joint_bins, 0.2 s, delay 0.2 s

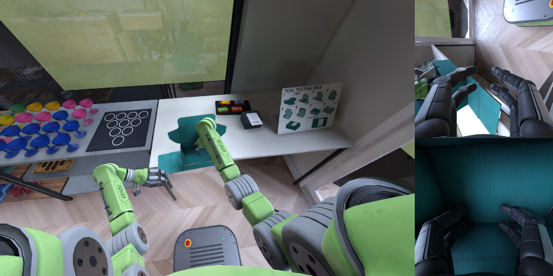R joints -17 7 43 53 36 -114 -39, 578 -51 781, 17 2 -98, -7 100 1, 59, tips 18 -38 147, 18 38 147, -18 38 147, -18 -38 146. L joints 30 -20 54 59 106 -145 -47, 414 194 781, 6 -77 -64, -6 64 -77, 26, tips 18 21 146, 18 -20 146, -18 -21 147, -18 21 147. Torso joints 656. Base. Head -7 52. Camera 102 -8 1497, 62 -7 -78, -12 -99 0

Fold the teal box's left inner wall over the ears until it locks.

128 128 128 128 128 128 128 151 128 128 128 128 128 128 128 128 128 128 128 128 128 128 128 128 128 128 128 52 128 128 128 128 128 128 128 128 128 128 128 128 128 128 128 128 128 128
